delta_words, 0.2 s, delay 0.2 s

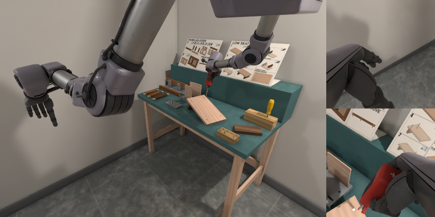R 345 404 1225, -18 96 22, 61 -7 79, 36, tips 15 20 124, 23 71 125, 5 71 125, -12 43 56, -28 40 51. L -476 333 579, 0 100 0, 70 0 -72, 96, tips 15 12 123, 26 -105 124, 5 -106 125, -16 -106 122, -40 -102 103. Base. Camera 669, -2 47 88, 100 4 0

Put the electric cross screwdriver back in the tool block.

R right 77 up 2 near 58 tipnear 1 cw 4 tipright 1 close 15t503535488i499482495m500483494r500500500l500500500 L right 0 B500500500
